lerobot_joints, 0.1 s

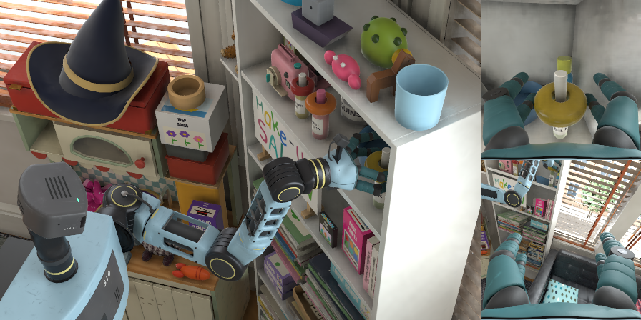R joints -10 39 64 121 128 -90 39, 324 -338 1405, 56 82 -11, 81 -52 26, 112, tips 19 -66 131, 19 66 131, -19 66 131, -19 -66 131. L joints 76 -7 1 85 -43 -82 100, 631 346 1594, 80 58 -14, 59 -81 0, 95, tips 19 55 131, 19 -56 131, -19 -46 131, -19 46 132. Torso joints 887. Camera 735 -711 2695, -25 65 -72, 95 30 -6
{"right_j1.pos": -10.2, "right_j2.pos": 39.1, "right_j3.pos": 63.6, "right_j4.pos": 121.4, "right_j5.pos": 127.6, "right_j6.pos": -90.4, "right_j7.pos": 39.4, "right_grip.pos": 100, "right_thumb_x.pos": 18.6, "right_thumb_y.pos": -65.8, "right_thumb_z.pos": 131.2, "right_index_x.pos": 18.6, "right_index_y.pos": 65.7, "right_index_z.pos": 131.2, "right_middle_x.pos": -18.6, "right_middle_y.pos": 65.7, "right_middle_z.pos": 131.2, "right_ring_x.pos": -18.6, "right_ring_y.pos": -65.7, "right_ring_z.pos": 131.2, "left_j1.pos": 76.1, "left_j2.pos": -7.4, "left_j3.pos": 1.5, "left_j4.pos": 84.6, "left_j5.pos": -43.4, "left_j6.pos": -81.8, "left_j7.pos": 99.9, "left_grip.pos": 85, "left_thumb_x.pos": 18.6, "left_thumb_y.pos": 55.5, "left_thumb_z.pos": 131.0, "left_index_x.pos": 18.6, "left_index_y.pos": -55.5, "left_index_z.pos": 131.1, "left_middle_x.pos": -18.6, "left_middle_y.pos": -45.6, "left_middle_z.pos": 131.4, "left_ring_x.pos": -18.6, "left_ring_y.pos": 46.2, "left_ring_z.pos": 131.5, "t1.pos": 886.7}

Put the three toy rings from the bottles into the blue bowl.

{"right_j1.pos": -10.2, "right_j2.pos": 39.1, "right_j3.pos": 63.6, "right_j4.pos": 121.4, "right_j5.pos": 127.6, "right_j6.pos": -90.4, "right_j7.pos": 39.4, "right_grip.pos": 100, "right_thumb_x.pos": 18.6, "right_thumb_y.pos": -65.8, "right_thumb_z.pos": 131.2, "right_index_x.pos": 18.6, "right_index_y.pos": 65.7, "right_index_z.pos": 131.2, "right_middle_x.pos": -18.6, "right_middle_y.pos": 65.7, "right_middle_z.pos": 131.2, "right_ring_x.pos": -18.6, "right_ring_y.pos": -65.7, "right_ring_z.pos": 131.2, "left_j1.pos": 78.5, "left_j2.pos": -7.4, "left_j3.pos": 1.7, "left_j4.pos": 82.4, "left_j5.pos": -43.4, "left_j6.pos": -82.1, "left_j7.pos": 99.8, "left_grip.pos": 86, "left_thumb_x.pos": 18.6, "left_thumb_y.pos": 55.6, "left_thumb_z.pos": 131.0, "left_index_x.pos": 18.6, "left_index_y.pos": -56.3, "left_index_z.pos": 131.0, "left_middle_x.pos": -18.6, "left_middle_y.pos": -35.3, "left_middle_z.pos": 131.5, "left_ring_x.pos": -18.6, "left_ring_y.pos": 35.6, "left_ring_z.pos": 131.6, "t1.pos": 886.8}
